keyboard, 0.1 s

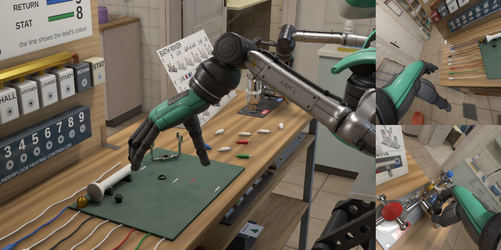R 336 544 1840, 0 100 0, 13 0 99, 29, tips 15 24 125, 24 68 126, 6 68 126, -10 40 66, -21 39 59. L -31 375 797, -1 100 0, 100 1 -1, 96, tips 15 12 123, 21 -106 124, 4 -106 125, -13 -107 122, -28 -104 102. Base. Camera 648, 0 36 93, 100 0 0

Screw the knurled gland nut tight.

R> f1 e1 x16 thumb 1 11 -3 index -1 -5 -2 middle 0 -5 -2 ring 0 0 -1 little 0 0 -1
